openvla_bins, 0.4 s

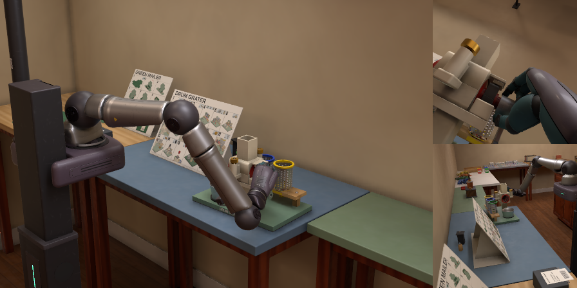R 162 101 1921, 33 1 95, 15 -99 -4, 21, tips 15 22 125, 15 69 126, 6 46 62, -10 43 56, -22 42 50. Base. Camera 1759, 0 -95 -32

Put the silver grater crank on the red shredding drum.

128 128 128 128 128 128 91 128 122 128 128 136 128 128 127 133 128 126 133 128 127 132 128 128 128
